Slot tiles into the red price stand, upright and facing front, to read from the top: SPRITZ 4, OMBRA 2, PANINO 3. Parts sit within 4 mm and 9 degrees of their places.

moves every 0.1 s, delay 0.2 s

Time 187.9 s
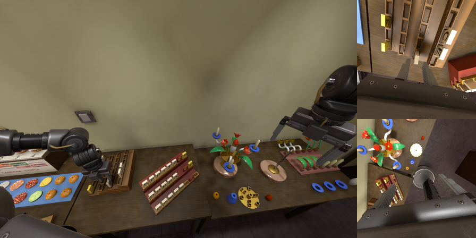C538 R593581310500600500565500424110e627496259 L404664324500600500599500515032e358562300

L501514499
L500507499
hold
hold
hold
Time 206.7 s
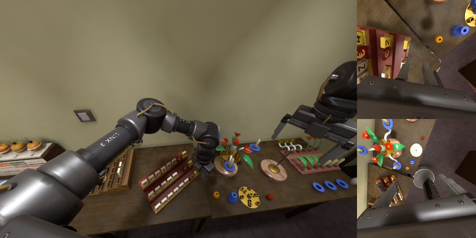C538 R593579310500600500565500424110e626495258 L529659330500600500565500424031e474565335

hold
hold
hold
hold
hold
hold
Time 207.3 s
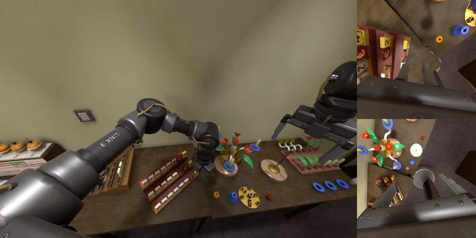C538 R593579310500600500565500424110e626495258 L529659330500600500565500424031e474565335

hold
hold
hold
hold
hold
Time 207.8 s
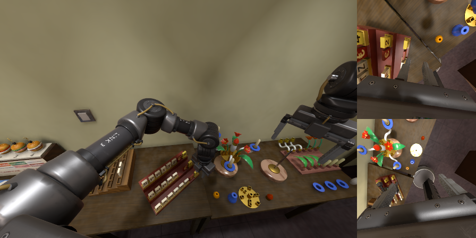C538 R593579310500600500565500424110e626495258 L529659330500600500565500424031e474565335

done
